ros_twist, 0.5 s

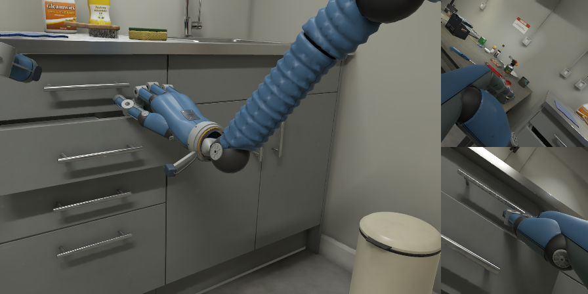R 1023 -208 53, 85 1 -53, 53 1 85, 0, tips 106 152 127, 41 130 168, 9 135 177, -24 127 169. L 621 245 285, 75 -60 -29, -64 -76 -8, 154, tips 26 17 196, 37 -167 199, 7 -168 200, -22 -169 194. Camera 111 263 324, 75 -59 -28, -61 -79 5

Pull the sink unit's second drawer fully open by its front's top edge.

right_twist: {linear: {x: -0.043, y: 0.001, z: -0.022}, angular: {x: 0.01, y: 0.03, z: 0.00}}
right_gripper: {position: 0.000}
right_thumb: {thumb_x: 0.000, thumb_y: 0.000, thumb_z: 0.000}
right_index: {index_x: 0.000, index_y: 0.000, index_z: 0.000}
right_middle: {middle_x: 0.000, middle_y: 0.000, middle_z: 0.000}
right_ring: {ring_x: 0.000, ring_y: 0.000, ring_z: 0.000}
left_twist: {linear: {x: 0.000, y: 0.000, z: 0.000}, angular: {x: 0.00, y: 0.00, z: 0.00}}
left_gripper: {position: 0.154}
left_thumb: {thumb_x: 0.000, thumb_y: 0.000, thumb_z: 0.000}
left_index: {index_x: 0.000, index_y: 0.000, index_z: 0.000}
left_middle: {middle_x: 0.000, middle_y: 0.000, middle_z: 0.000}
left_ring: {ring_x: 0.000, ring_y: 0.000, ring_z: 0.000}
